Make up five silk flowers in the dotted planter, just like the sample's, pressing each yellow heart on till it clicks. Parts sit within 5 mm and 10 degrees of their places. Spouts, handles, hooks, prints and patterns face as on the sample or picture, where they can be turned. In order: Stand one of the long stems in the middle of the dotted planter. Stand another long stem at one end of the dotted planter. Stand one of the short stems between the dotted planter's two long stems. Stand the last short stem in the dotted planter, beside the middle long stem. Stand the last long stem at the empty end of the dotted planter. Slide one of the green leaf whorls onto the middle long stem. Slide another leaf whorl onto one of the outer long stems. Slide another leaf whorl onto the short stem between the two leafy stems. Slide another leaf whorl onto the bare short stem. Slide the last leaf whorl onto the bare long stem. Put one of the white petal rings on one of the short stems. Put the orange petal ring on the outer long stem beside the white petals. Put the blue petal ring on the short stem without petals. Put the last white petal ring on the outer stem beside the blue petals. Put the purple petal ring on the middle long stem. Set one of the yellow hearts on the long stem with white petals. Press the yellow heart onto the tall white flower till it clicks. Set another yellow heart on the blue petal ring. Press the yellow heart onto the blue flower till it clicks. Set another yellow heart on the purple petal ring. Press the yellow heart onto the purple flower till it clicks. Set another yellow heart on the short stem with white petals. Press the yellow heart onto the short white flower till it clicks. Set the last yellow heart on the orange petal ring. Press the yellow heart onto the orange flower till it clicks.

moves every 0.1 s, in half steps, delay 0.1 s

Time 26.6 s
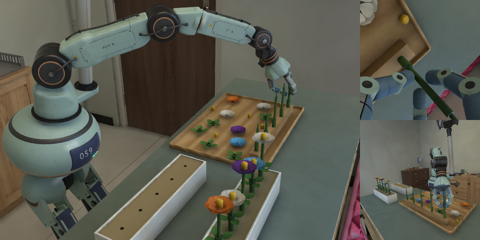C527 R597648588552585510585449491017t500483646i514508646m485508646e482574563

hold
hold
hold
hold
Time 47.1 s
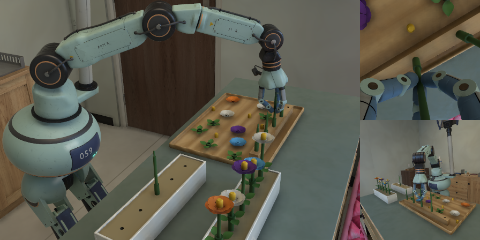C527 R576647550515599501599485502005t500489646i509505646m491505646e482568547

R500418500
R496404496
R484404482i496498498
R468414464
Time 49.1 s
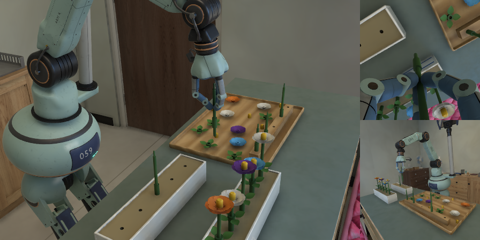C527 R517612483512599500599487502005t500489646i509505646m491505646e438522524

R429508419500500504500
R429508421
R429510421
R429510421
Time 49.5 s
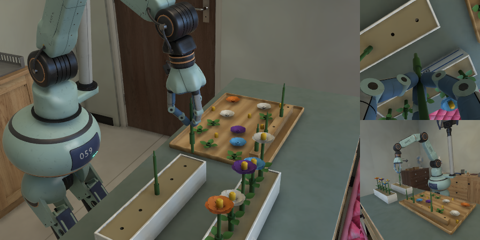C527 R502613465511599501599489502005t500489646i509505646m491504646e433521519

R431512421
R431514421498500502500
R429516421
R429518421
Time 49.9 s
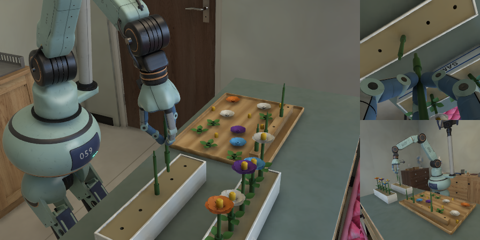C527 R486616448511599501599489502005t500489646i509505646m491504646e430522512

R431520421
R431522421498500504500
R433526425
R437532429
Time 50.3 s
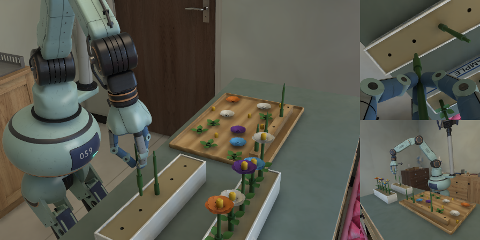C527 R471621431509600500600491502005t500489646i509505646m491504646e427526503

R451536445
R470536464
R486522484
R496506496
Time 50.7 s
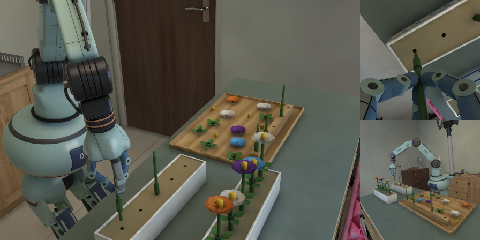C527 R462628420509600500600491502005t500489646i509505646m491504646e425531494

hold
hold
R500508502
R502516502500500498500
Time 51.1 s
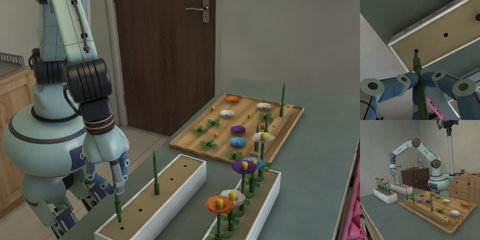C527 R462628420509600500600491502005t500489646i509505646m491504646e425531494

R502518502
R500516500
R500510500
hold
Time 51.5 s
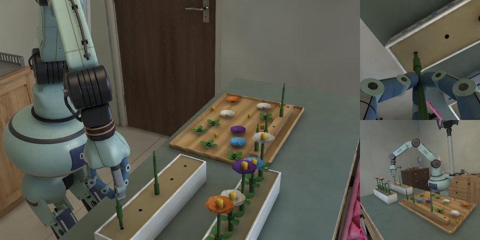C527 R462632420510600500599490502005t500489646i509505646m491504646e426532493

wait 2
R500502498
R500504498
R500510500
R500518500
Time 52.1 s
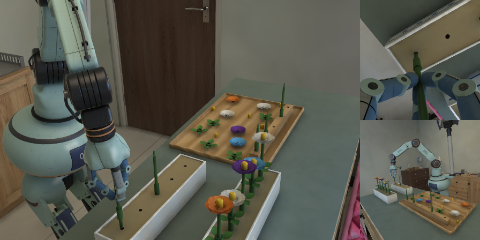C527 R462633420510600500599490502005t500489646i509505646m491504646e426532492

R502526500
R502530500
R500526500
R498520500
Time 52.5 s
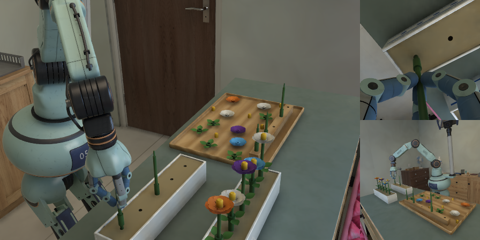C527 R462638420510600500599490502005t500489646i509505646m491504646e427534491

hold
R500502500
hold
hold
R500502500t500502499i498499499m502499499
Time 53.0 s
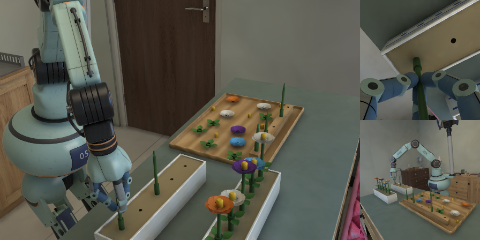C527 R462640420510600500599490502005t500489646i509505646m491504646e427535490

Rt500501500i499500500m501500500
Rt500498500i502501500m498501500
R500496500t500495500i504502500m496502500
R500472500t500495500i505502500m496502500
R500442500i504502500m495503500
R500416500i503502500
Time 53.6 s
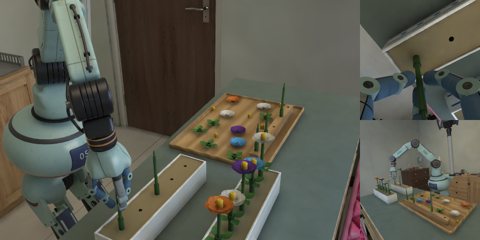C527 R462636420510600500599490502014t500484646i513507646m488506646e427534491

R502402502t500499500
R516408516
R534428534
R555460553i501501501
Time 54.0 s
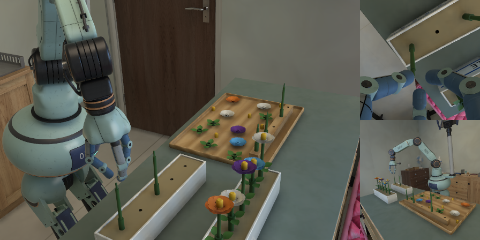C527 R464617422510599500599490502018t500483646i515508646m485508646e424528497

R573490569500500502500
R581504577m500501500
R581508577500500502500
R579510577
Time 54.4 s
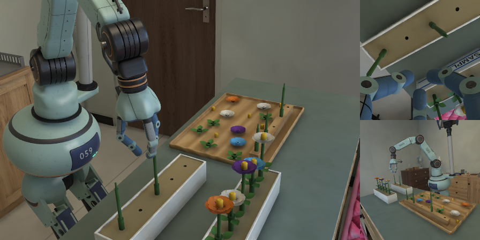C527 R480614437509600499600491502019t500483646i516509647m485509646e428524506

R577512575502498502500
R577514575502498502500
R579516575
R579516577500500502500
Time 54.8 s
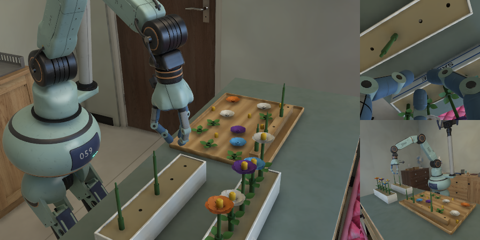C527 R497617454507600499600493502020t500483646i516509647m485509646e434524512

R579516577
R579516575502498502500
R577516575502498502500
R577518575500500502500
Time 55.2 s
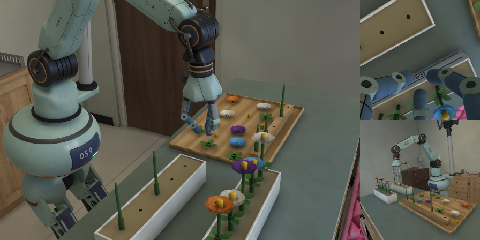C527 R514620471504600500600496503020t500483646i516509647m485509646e442527516

R579520577500500502500
R579520575
R579520575502498502500
R577522575
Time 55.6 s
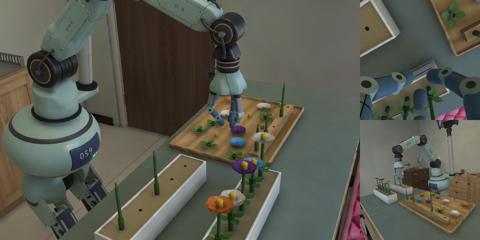C527 R531625488502600499600498503020t500483646i516509647m485509646e452533520

R577524575500500502500
R577526575
R571528569
R557528555
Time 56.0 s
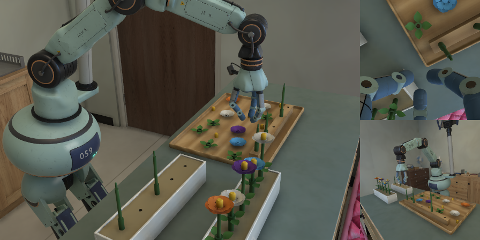C527 R548630504500600499600500504020t500483646i516509647m485509646e465544525

R540524537500498500500
R522514520
hold
R500500500
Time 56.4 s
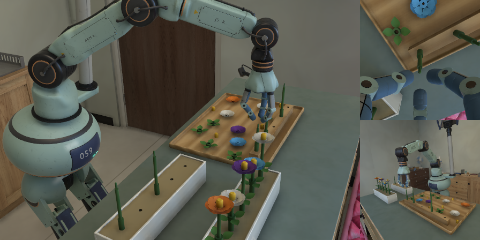C527 R556634512500600499600500504020t500483646i516509647m485509646e472553529

hold
R498502500
R498508500502500500500
R496520502
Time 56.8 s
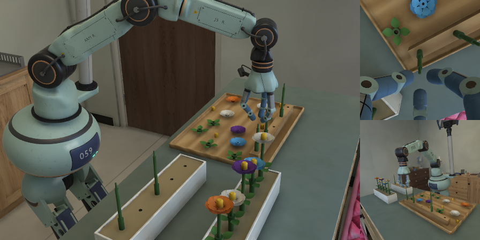C527 R555635512500600499600500505020t500483646i516509647m485509646e472553529

R498554502
R500580502
R500576500
R500550498
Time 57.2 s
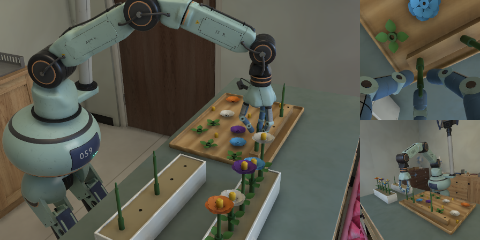C527 R555647512500600500600500505020t500483646i516509647m485509646e474556528

R498526500
hold
hold
Rt500504501i495497500m503498501
hold
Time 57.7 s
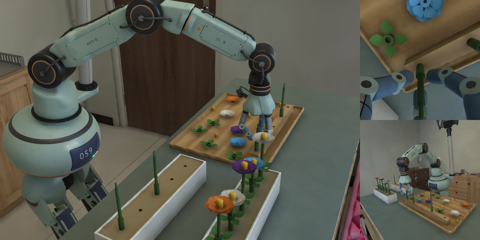C527 R555652512500600500600500505020t500483646i516509647m485509646e475558528

Rt500504500i495497499m504497500
Rt500505500i495498500m505497500
Rt500503499i496498498m504498498
Rt500504498i494497497m505497497
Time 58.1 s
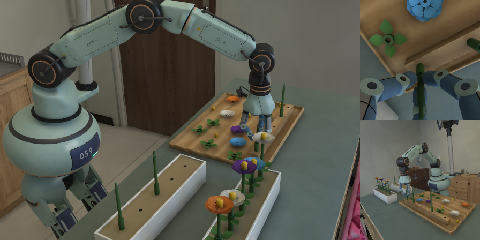C527 R555652512500600500600500505009t500488647i511506647m489506647e475558528

R500496500t500502499i497498498m503498498
R500476500t500504499i496498498m505497498
R500448500m505498498
R500422500
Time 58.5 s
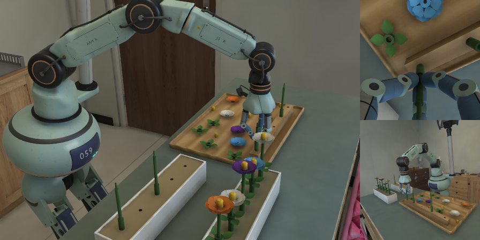C527 R555650512500600500600500505005t500490646i509505646m490505646e475557528

R496410496
R478412480
R455428461
R439444445
